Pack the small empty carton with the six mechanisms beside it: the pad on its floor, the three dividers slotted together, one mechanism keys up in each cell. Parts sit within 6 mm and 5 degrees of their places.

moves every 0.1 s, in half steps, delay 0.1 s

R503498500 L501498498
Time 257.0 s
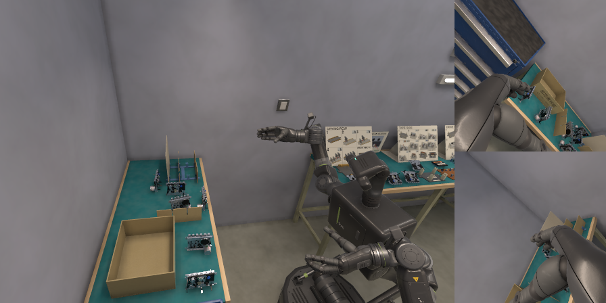C530 R555611484415511449449504586096t515488623i521606624m504606625r487607622l472604602e639633552 L581644365432519571565471570096t515512623i521394624m504394625r487393622l472396602e645685298

hold
Li501500500r500511501l500502501
Li502500500m501500500r500542494l502524507
R500498500 Li502500500m502500500r502563467l506554496
Lr503550448l507560468
Ll505538455
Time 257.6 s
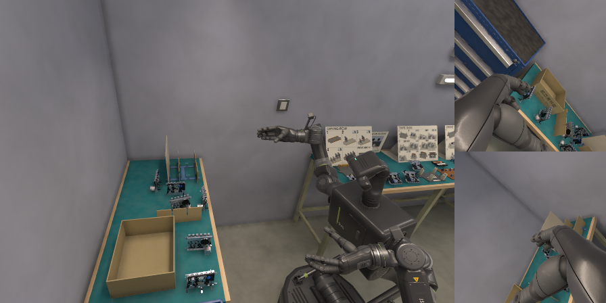C530 R555611484415511449449504586096t515488623i521606624m504606625r487607622l472604602e639633552 L581644365432519571565471570096t515512623i523395624m505394625r488451602l476439605e645685298

L502498501l501511465
Ll500500486
Lr500500498l500498495
Lr500499496l501499497
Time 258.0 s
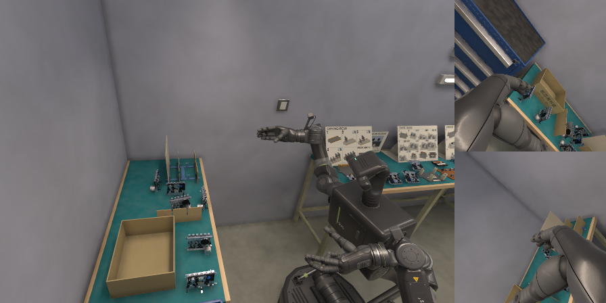C530 R555611484415511449449504586096t515488623i521606624m504606625r487607622l472604602e639633552 L581644365432519571565471570096t515512623i523394624m506394625r490461570l478462562e645685298

Ri501500500r500489501l500498501 Lr500499496
Ri502500500m501500500r500458494l502476507 Lr500500498l500500499
Ri502500500m502500500r502437467l506446496 Lr500500499
Rm502500500r503450448l507440468
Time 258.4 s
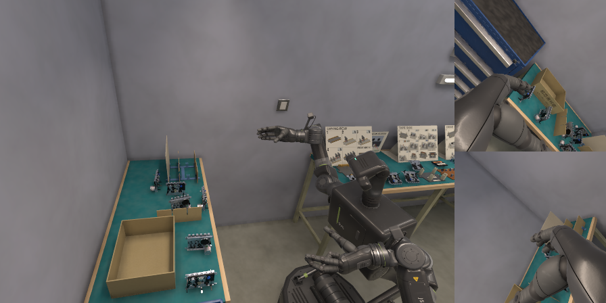C530 R555611484415511449449504586096t515488623i523605624m505606625r487576620l473588608e639633552 L581644365432519571565471570096t515512623i523394624m506394625r490460567l479461560e645685298

Rl505462455
Rl501489465
Rl500500486
Rr500501495l500501494
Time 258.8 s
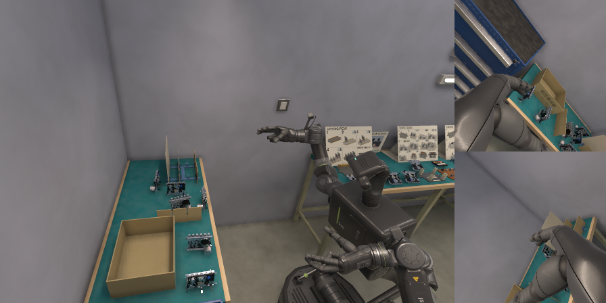C530 R555611484415511449449504586096t515488623i523606624m506606625r490539571l478538564e639633552 L581644365432519571565471570096t515512623i523394624m506394625r490460566l479461560e645685298

R503494500 L503496500
R506486499e507486501 L504486501e503490502
R507474501e513470500 L504474501e506480505
R509462502499500502500e517454501 L506460502500500503500e512470507
